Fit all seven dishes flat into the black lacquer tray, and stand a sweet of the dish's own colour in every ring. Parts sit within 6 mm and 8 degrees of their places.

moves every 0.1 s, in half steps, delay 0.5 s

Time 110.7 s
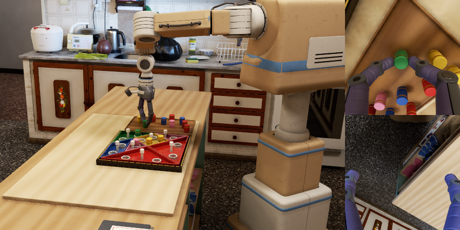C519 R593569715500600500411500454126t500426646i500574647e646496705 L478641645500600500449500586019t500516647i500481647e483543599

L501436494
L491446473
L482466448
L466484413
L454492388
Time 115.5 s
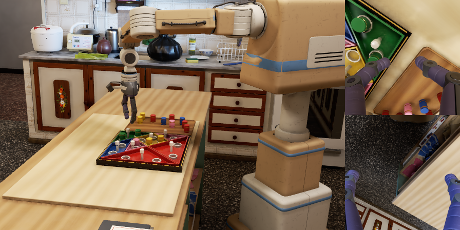C519 R593569715500600500411500454126t500426646i500574647e646496705 L465631627500600500456500590037t500527646i500474647e482537579

L510516528
L504516509
L503510499
L504502497500500500500
hold
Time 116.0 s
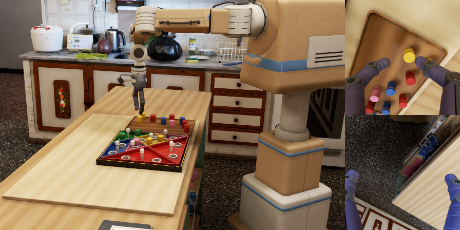C519 R593569715500600500411500454126t500426646i500574647e646496705 L471632655500600500464500593037t500527646i500474647e484539607

hold
L504506497t500495500i500505500
L502516496
L502520496t500495500i500505500
L503518499500498500500t500495500i500505500
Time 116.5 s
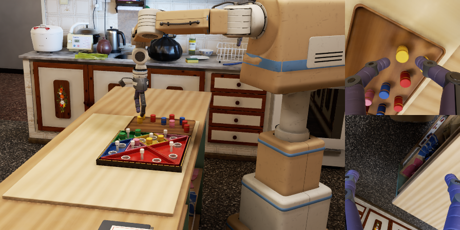C519 R593569715500600500411500454126t500426646i500574647e646496705 L472636658500600500465500594037t500527646i500474647e485541611

L504512500t500495500i500505500
L504504500t500495500i500505500
L504500497t500495500i500505500
Lt500499500i500501500
Lt500496499i500506498
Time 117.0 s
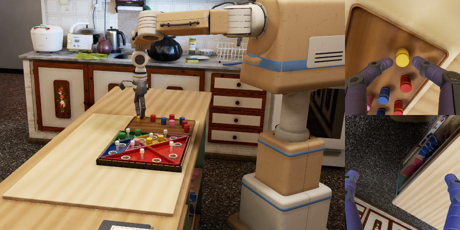C519 R593569715500600500411500454126t500426646i500574647e646496705 L471639657500600500465500594027t500522646i500478647e486543612

Lt500493497i500511496
L504494497t500491496i500513495
L503490499
L503478499t500491497i500514495
L503466499
L504448497
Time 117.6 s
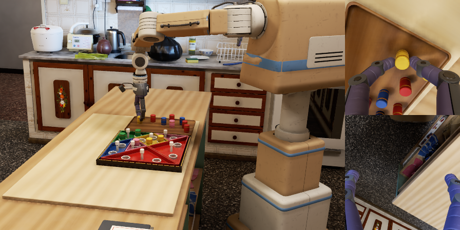C519 R593569715500600500411500454126t500426646i500574647e646496705 L471641657500600500464500593018t500517646i500483647e486544612

L505438491500502500500e494464490
L507446474500506500500
L509462453500512500500
L511480418499522502500
L514490390500530500500
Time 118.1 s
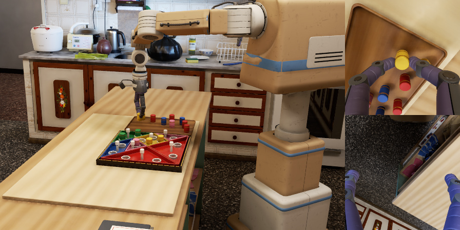C519 R593569715500600500411500454126t500426646i500574647e646496705 L471636657500600500464500593016t500516646i500483646e486542611

L516496369498534499500
L518498365498536499500
L518498361498538499500
L517498367500536500500
L516500387500530500500
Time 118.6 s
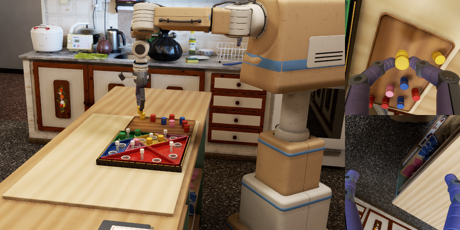C519 R593569715500600500411500454126t500426646i500574647e646496705 L473627645499600501475499597016t500516646i500483646e482535599

L513504414498524499500
L508518450498514499500
L505532478498506499500
L503536495
L501530498
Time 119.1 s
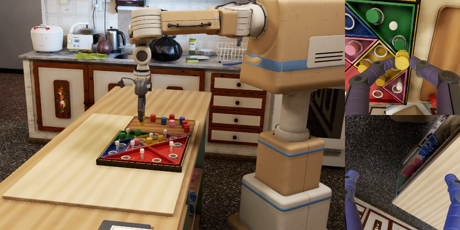C519 R593569715500600500411500454126t500426646i500574647e646496705 L477627611499600501507499600016t500516646i500483646e485537566

L504516497
hold
hold
hold
L499500502
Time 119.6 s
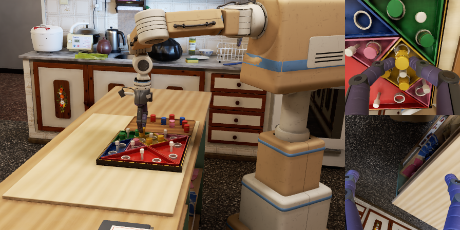C519 R593569715500600500411500454126t500426646i500574647e646496705 L478634602500600500516500599016t500516646i500483646e489538556

L499506502
L502512501
L503512499
L503510499
L503506499502500501500
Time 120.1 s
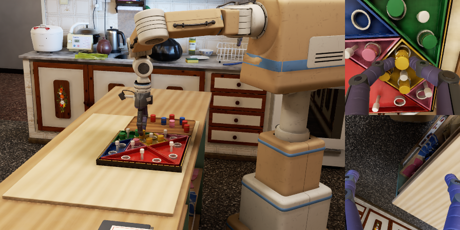C519 R593569715500600500411500454126t500426646i500574647e646496705 L478636602500600500516500599016t500516646i500483646e488538557

hold
hold
hold
Lt500495499i500507498
Lt500501500i500501500
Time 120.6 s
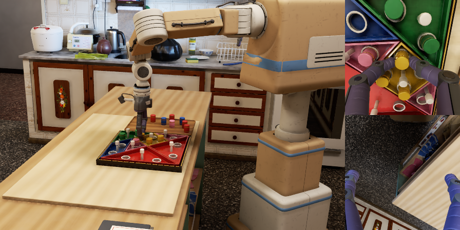C519 R593569715500600500411500454126t500426646i500574647e646496705 L477639602500600500516500599016t500516646i500483646e488538559

L503496499t500502500i500498500
L503494499t500504500i500496500
L503490499t500509500i500490500
L503484499
L503476499i500495500
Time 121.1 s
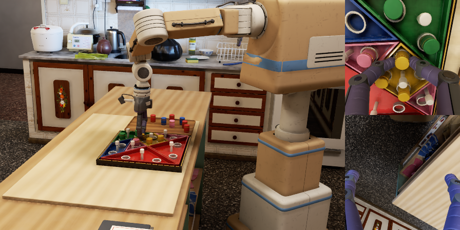C519 R593569715500600500411500454126t500426646i500574647e646496705 L477639602500600501516499599017t500517646i500483647e488538559

L504470502
L506466505
L509466514
L518478539498496499500
L526490567498494499500
L536496600500492500500e466496600
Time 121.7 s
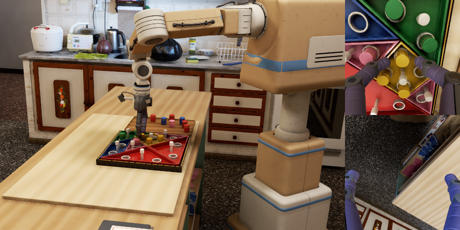C519 R593569715500600500411500454126t500426646i500574647e646496705 L477637602500600501516499599036t500527646i500474647e488538557

L545496618500490500500e468494623
L550496625500488500500e478492633
L550496625500488500500
L549496622500488500500
L544498611500488500500
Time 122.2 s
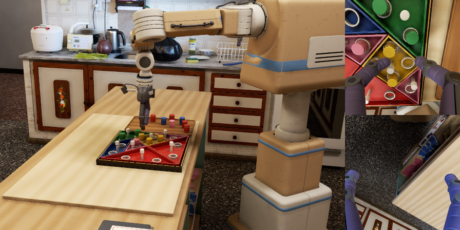C519 R593569715500600500411500454126t500426646i500574647e646496705 L480631610500600500513500599037t500527646i500474647e486538563

L536504586
L526512559502494501500
L513516527
L506516510
L503510499
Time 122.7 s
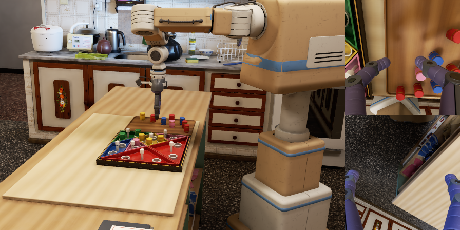C519 R593569715500600500411500454126t500426646i500574647e646496705 L491631641500600499504501600037t500527646i500474647e482536596

hold
hold
hold
L503506499t500494500i500506500
L501514498
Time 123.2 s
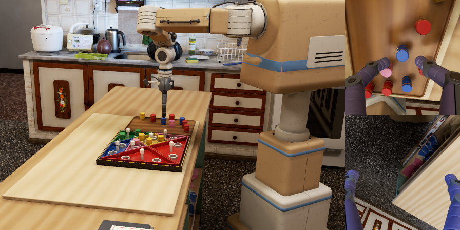C519 R593569715500600500411500454126t500426646i500574647e646496705 L496635655500600500499500600037t500527646i500474647e485539610

L502520496t500494500
L501518498t500494500i500506500
L503512499t500494500i500506500
L503506499t500494500i500506500
L503500499500500500500t500498499i500502499
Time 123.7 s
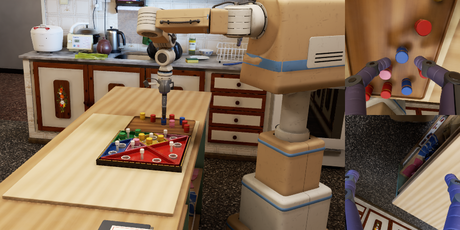C519 R593569715500600500411500454126t500426646i500574647e646496705 L496637655500600500499500600031t500524646i500476647e485540610

Lt500495498i500507497
Lt500492496i500512495
Lt500491496i500514494
L505494498i500513495
L505490498i500514495
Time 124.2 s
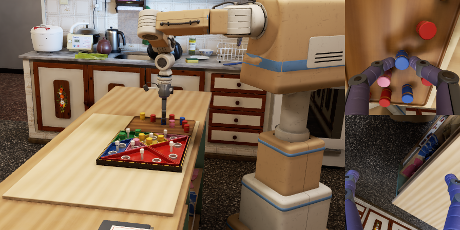C519 R593569715500600500411500454126t500426646i500574647e646496705 L496641655500600500499500600018t500517647i500482647e485542611

L503478499t500491497
L501462498
L502444496
L500436491
L490446472500496500500
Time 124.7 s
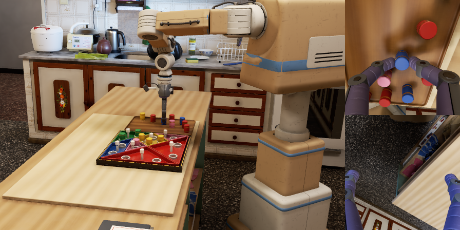C519 R593569715500600500411500454126t500426646i500574647e646496705 L496641655500600500499500600016t500516646i500483646e485542611

L475468444498494499500
L460486412498490499500
L448494387500486500500e489492386
L439498369500484500500
L439498367500484500500
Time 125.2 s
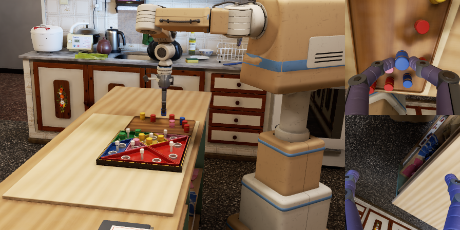C519 R593569715500600500411500454126t500426646i500574647e646496705 L496629654500600500499500600016t500516646i500483646e484537608

L438498368500484500500
L438496368499484502500
L438496368497486501500
L439498367497484501500
L439498367499484502500
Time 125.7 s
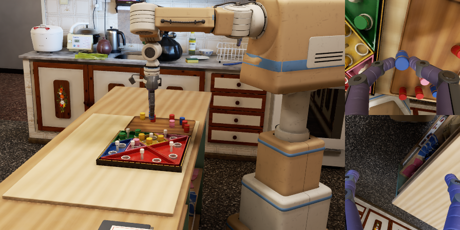C519 R593569715500600500411500454126t500426646i500574647e646496705 L483627628501600500488500599016t500516646i500483646e482535583

L442498373499484502500
Re496502498 L448498387499486502500e521486468
L457502410497490501500e508480488
L472516445499494502500
L489532474
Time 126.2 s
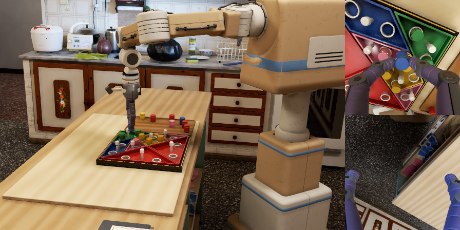C519 R593569715500600500411500454126t500426646i500574647e646496705 L467627594501600500474500597016t500516646i500483646e490538554

L498536490
L502532496
L503516499
hold
hold
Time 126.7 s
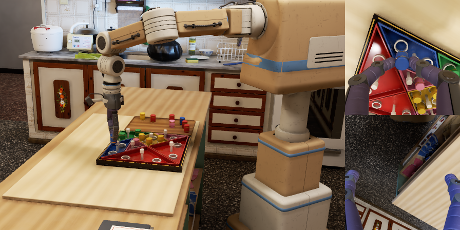C519 R593569715500600500411500454126t500426646i500574647e646496705 L455630572501600501465500594016t500516646i500483646e495536545

L504496500
hold
L502502501
L501506503
L504510502
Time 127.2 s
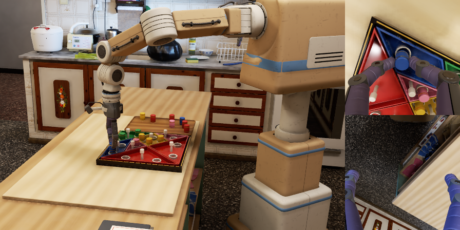C519 R593569715500600500411500454126t500426646i500574647e646496705 L455636571500600500465500594016t500516646i500483646e494536547

L504512502499500502500
L503510499
L503506499
hold
hold
hold
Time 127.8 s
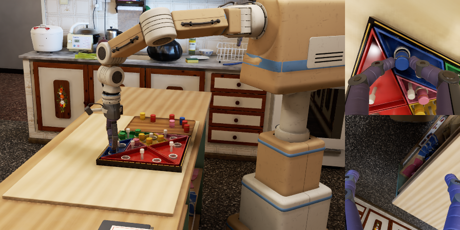C519 R593569715500600500411500454126t500426646i500574647e646496705 L455638571500600500465500594016t500516646i500483646e494537548

Lt500496498i500507498
Lt500499500i500501500
L503496499t500502500i500498500
L503494499t500504500i500496500
L503490499t500510500i500491500
L504484500t500509500
L504474500t500506500i500495500
L504468502
L502466505
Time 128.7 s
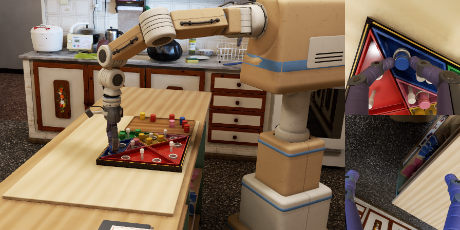C519 R593569715500600500411500454126t500426646i500574647e646496705 L455639571500600500465500594020t500518646i500481647e493537549

L505468516500498500500
L512478542500494500500
L517488572500492500500
L523496604499490497500
L525498626501488498500
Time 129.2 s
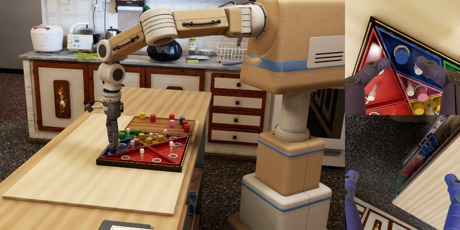C519 R593569715500600500411500454126t500426646i500574647e646496705 L455634572500600500465500594037t500527646i500474647e494536547

L528498632500486500500
L529496635500486500500
L529494635500486500500
L530496633500486500500e476504611
L529496635502486501500
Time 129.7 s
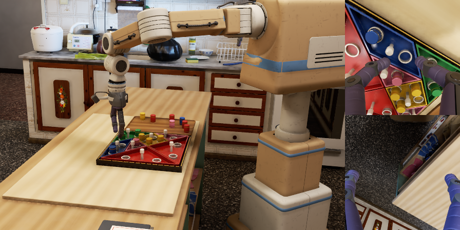C519 R593569715500600500411500454126t500426646i500574647e646496705 L458631589500600500459500591037t500527646i500474647e491536552

L526496633502486501500
L529496635500486500500
L531496636500486500500
L530496628502486501500e527498634
L525498617502488501500
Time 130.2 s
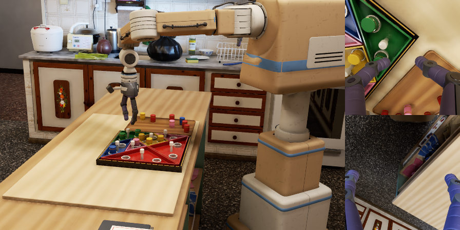C519 R593569715500600500411500454126t500426646i500574647e646496705 L465631624500600499448501585037t500527646i500474647e482539577

L519502593502492501500
L515512557502494501500
L509516530
L504516509
L503510499
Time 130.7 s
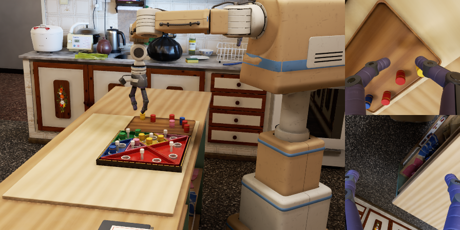C519 R593569715500600500411500454126t500426646i500574647e646496705 L471631658501600499438501578037t500527646i500474647e484540608

hold
hold
hold
L506504497t500495500i500505500
L506514497
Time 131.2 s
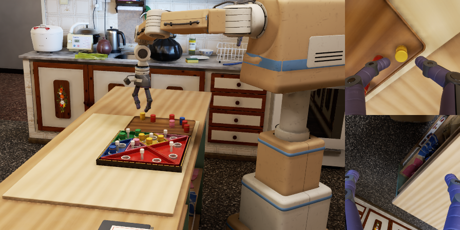C519 R593569715500600500411500454126t500426646i500574647e646495705 L473635670501600500435500576037t500527646i500474647e491542624

L505520496t500495500i500505500
L505518496t500495500i500505500
L505512496t500495500i500505500
L505504498t500495500i500505500
Lt500495500i500505500
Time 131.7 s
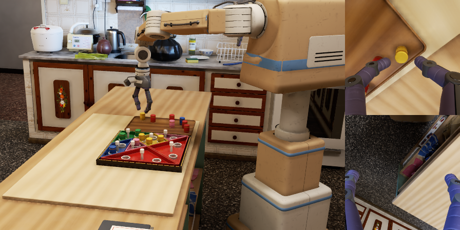C519 R593569715500600500411500454126t500426646i500574647e646495705 L473637670500600500435500576032t500525646i500476647e491543624

Lt500499500i500501500
Lt500496498i500506497
Lt500493497i500511496
L504496497t500492497i500513495
L504490497t500492497
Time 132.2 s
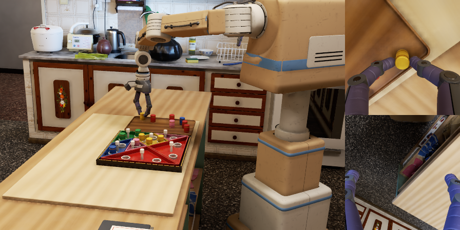C519 R593569715500600500411500454126t500426646i500574647e646495705 L473641670500600500435500576019t500518646i500482647e492546625

L504478497t500491497
L504462497
L505446496499498502500
L506436489
L509446469500494500500e480458469
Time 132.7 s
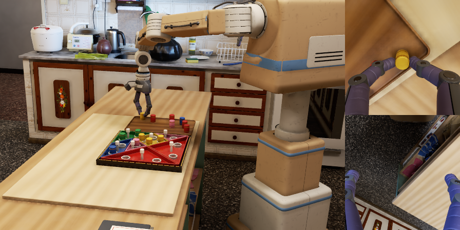C519 R593569715500600500411500454126t500426646i500574647e646496705 L474641670500600500435500576017t500517646i500484646e492546625

L516464443500490500500e472460445
L525482405498484499500e467476411
L532494377498480499500e466494388
L535496363499478497500e473498373
L537498359499478497500
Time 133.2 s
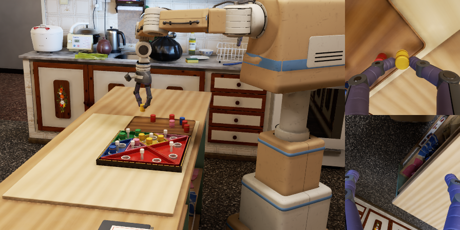C519 R593569715500600500411500454126t500426646i500574647e646495705 L474630669499600500434499575016t500516646i500483646e490540622

L537496359499478497500
L535498363498478499500
L530498381498480499500
L527504406498484499500
L517518441498490499500
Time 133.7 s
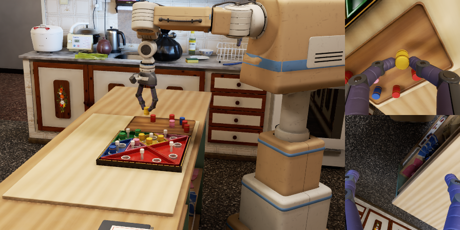C519 R593569715500600500411500454126t500426646i500574647e646496705 L480627641500600500423500564016t500516646i500483646e482535596

L509532471
L503536490
L505532496500500500500
L503516499
hold
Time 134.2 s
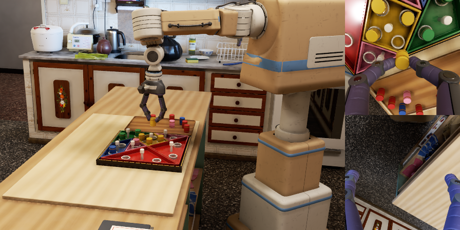C519 R593569715500600500411500454126t500426646i500574647e646496705 L488628611500600500413500550016t500516646i500483646e485537565

hold
hold
L503502499
L500508500
L500512500
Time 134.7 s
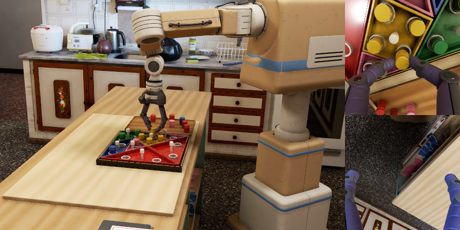C519 R593569715500600500411500454126t500426646i500574647e646496705 L488635609500600500413500549016t500516646i500483646e486538564

L500512500502500501500
L503510499
L503508499
hold
hold
hold
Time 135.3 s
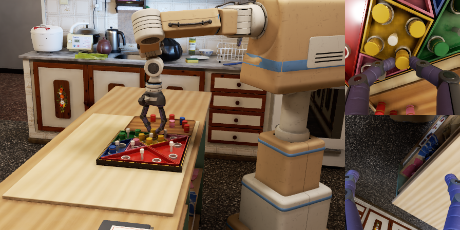C519 R593569715500600500411500454126t500426646i500574647e646496705 L488637609500600500413500549016t500516646i500483646e485539564

L503498499500498500500t500494498i500509497
L503496499t500498499i500503499
Lt500501500i500499500
L503496499t500503500i500497500
L503490499t500505500i500495500
L503484499t500510500i500491500
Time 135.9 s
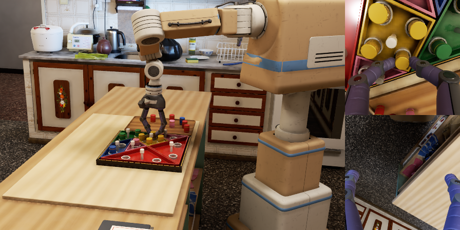C519 R593569715500600500411500454126t500426646i500574647e646496705 L488639609500600500413500549016t500516646i500483646e485539565

L503476499t500507500i500493500
L503470499i500496500
L504466505
L511466513
L524478535
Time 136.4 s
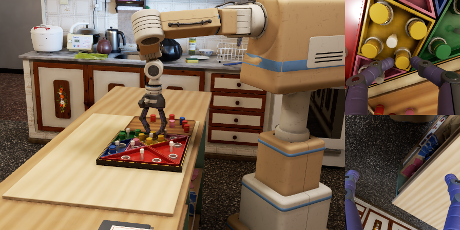C519 R593569715500600500411500454126t500426646i500574647e646496705 L487639609500600500412500548025t500521646i500479646e485539565

L538490561
L555496589
L565496608e480498634
L572496614
L571496616
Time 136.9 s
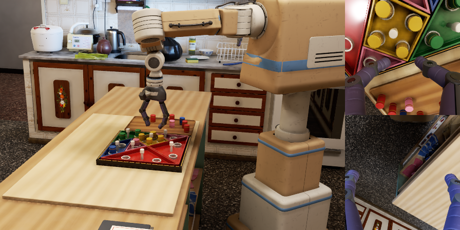C519 R593569715500600500411500454126t500426646i500574647e646496705 L489632611500600500412500548036t500527646i500474646e486538563

L569496610
L565498601
L550504578
L533512549
L518516523
